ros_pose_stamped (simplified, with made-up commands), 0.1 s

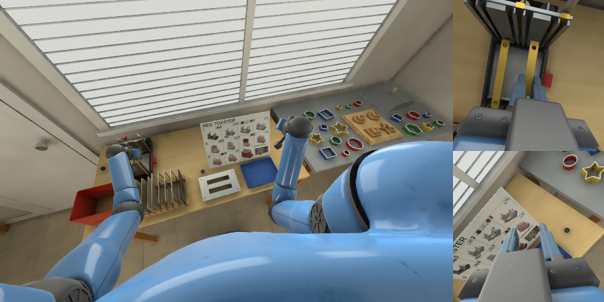R 510 -422 331, 62 -29 -73, -59 -78 -19, 40. L 701 355 109, 47 0 -88, 0 -100 0, 15. Base. Camera 99 -20 874, 54 -15 -83, -27 -96 0
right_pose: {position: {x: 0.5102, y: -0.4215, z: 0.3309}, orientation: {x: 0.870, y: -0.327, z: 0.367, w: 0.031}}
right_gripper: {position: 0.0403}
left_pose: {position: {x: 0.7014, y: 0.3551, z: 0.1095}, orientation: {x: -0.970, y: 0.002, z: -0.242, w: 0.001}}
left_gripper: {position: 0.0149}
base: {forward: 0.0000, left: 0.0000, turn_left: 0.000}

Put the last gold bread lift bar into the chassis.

left_pose: {position: {x: 0.7012, y: 0.3559, z: 0.1089}, orientation: {x: -0.970, y: 0.002, z: -0.242, w: 0.001}}
left_gripper: {position: 0.0000}
base: {forward: 0.0000, left: -0.0001, turn_left: 0.001}
